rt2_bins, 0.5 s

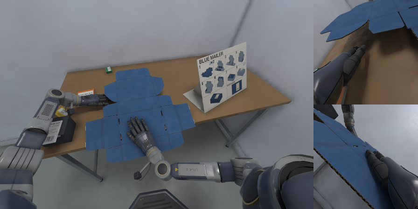R 442 42 750, 69 23 -68, 59 36 72, 30, tips 54 104 74, 27 144 96, 4 154 102, -18 145 97, -40 123 85. L 641 265 777, 9 -17 -98, -48 85 -19, 30, tips 56 -104 75, 27 -144 97, 4 -154 102, -18 -145 97, -39 -121 88. Base. Head -8 48. Camera 111 -11 1359, 66 -10 -74, -14 -99 0

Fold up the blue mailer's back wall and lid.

0 129 128 128 128 128 128 175 128 128 128 128 128 128 128 128 128 128 128 128 128 128 128 153 77 129 122 124 115 176 128 128 128 128 128 128 128 128 128 128 128 128 128 128 128 128 128 128 128 128
